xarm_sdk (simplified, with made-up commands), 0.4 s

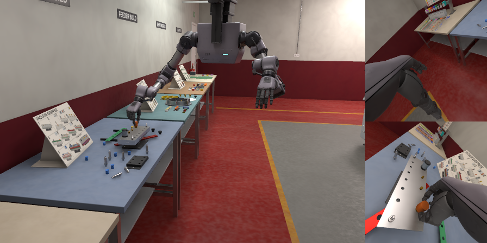R 365 -458 117, -1 -1 -100, 100 -5 -1, 15, tips 15 25 124, 22 67 126, 5 44 74, -11 40 66, -27 37 59. L 498 375 335, 0 0 -100, -100 0 0, 96, tips 15 12 123, 26 -105 124, 5 -106 125, -16 -106 122, -40 -102 103. Base. Camera 2029 629 615, -89 -40 -24, -41 91 1
right.set_servo_cartesian([365.3, -458.0, 116.5, -179.5, 0.6, 87.0])
right.set_gripper_position(136)
right.move_thumb(15.1, 25.1, 124.3)
right.move_index(22.3, 67.3, 125.7)
right.move_middle(5.0, 43.7, 74.0)
right.move_ring(-11.3, 40.4, 65.6)
right.move_little(-27.0, 37.3, 59.2)
left.set_servo_cartesian([497.6, 375.1, 335.3, 179.9, -0.1, -90.0])
left.set_gripper_position(850)
left.move_thumb(15.0, 12.0, 123.1)
left.move_index(25.9, -105.5, 124.4)
left.move_middle(5.0, -106.2, 125.3)
left.move_ring(-16.1, -106.3, 121.7)
left.move_little(-39.7, -102.0, 103.2)
base.move(0.0, 0.0, 0.0)

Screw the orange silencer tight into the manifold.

right.set_servo_cartesian([367.6, -457.3, 116.8, -179.5, 0.0, 132.0])
right.set_gripper_position(139)
right.move_index(22.0, 66.5, 125.7)
right.move_middle(5.0, 43.7, 74.1)
right.move_ring(-11.5, 40.3, 65.7)
right.move_little(-27.3, 37.2, 59.3)
left.set_servo_cartesian([497.7, 375.2, 335.5, 180.0, 0.0, -90.0])
left.move_index(25.9, -105.4, 124.4)
base.move(0.1, 0.0, 0.0)
